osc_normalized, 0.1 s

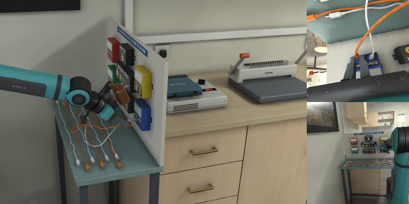R 539 -324 128, 67 -33 -67, 45 89 0, 11. Base. Camera -421 -1255 797, 71 58 -40, 65 -76 3

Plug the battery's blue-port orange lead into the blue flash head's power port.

[0.000, 0.000, 0.000, 0.000, 0.000, 0.000, 1.00, 0.000, 0.000, 0.000]
